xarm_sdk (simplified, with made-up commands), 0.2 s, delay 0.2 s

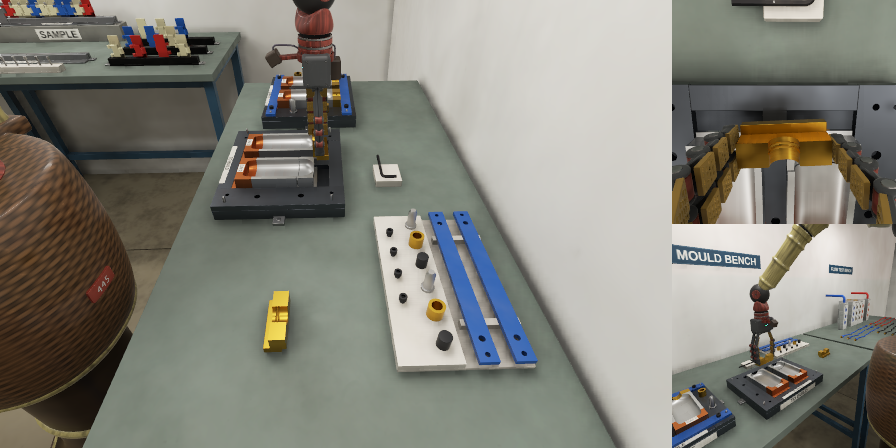R 526 365 104, 0 -2 -100, 16 -99 2, 83. Camera 629 -333 481, -7 74 -67, 100 9 -1
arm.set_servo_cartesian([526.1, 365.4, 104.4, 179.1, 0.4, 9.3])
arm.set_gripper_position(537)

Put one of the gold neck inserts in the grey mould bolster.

arm.set_servo_cartesian([518.1, 431.0, 98.8, 179.6, 0.2, 6.6])
arm.set_gripper_position(476)
